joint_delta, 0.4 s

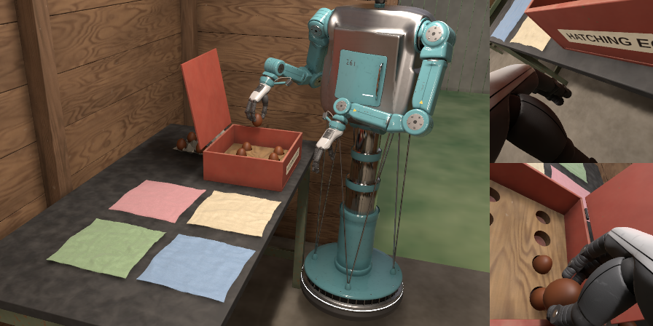R joints -29 20 23 139 27 -74 6, 284 -361 975, 0 0 -100, 99 -10 0, 37, tips 15 20 124, 21 70 125, 4 72 126. L joints 23 9 -82 103 -9 -92 81, 270 -30 863, -10 0 -99, -99 0 10, 96, tips 15 12 123, 21 -106 124, 4 -106 125. Torso joints 445. Base. Camera 1791 937 1618, -68 -62 -39, -68 74 1

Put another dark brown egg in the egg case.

R640431311467271423617485t500510498i500494499m500495499 B500500500
